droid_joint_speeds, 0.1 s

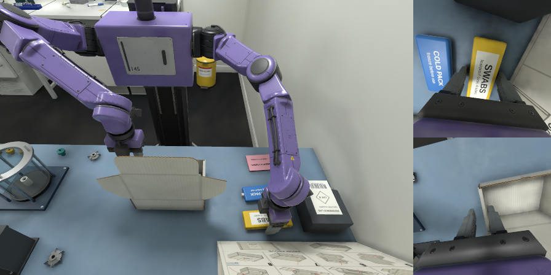R joints 121 10 54 89 -35 -76 85, 496 -8 132, 1 0 -100, 2 100 0, 30. L joints 96 36 48 45 -35 -79 -63, 634 417 16, 0 0 -100, 100 6 0, 68. Torso joints 700. Base. Camera 876 211 655, -68 2 -73, 1 100 2

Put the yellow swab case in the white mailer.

[0.00, 0.00, 0.00, -0.01, 0.00, 0.00, 0.00, 0.68, 0.01, 0.00, 0.00, -0.01, 0.02, -0.02, 0.00, 0.31, 0.000, 0.000, 0.000, 0.00]
